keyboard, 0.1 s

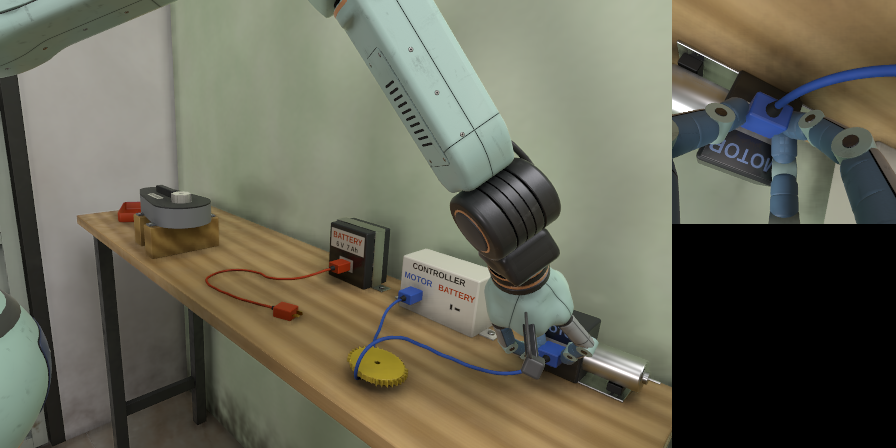R 274 290 521, 45 79 42, -68 -1 73, 13, tips 0 -34 145, 7 2 147, -3 2 146. Base. Camera 335, 1 26 96, 100 -5 0

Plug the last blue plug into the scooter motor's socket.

> z16 middle 0 0 1
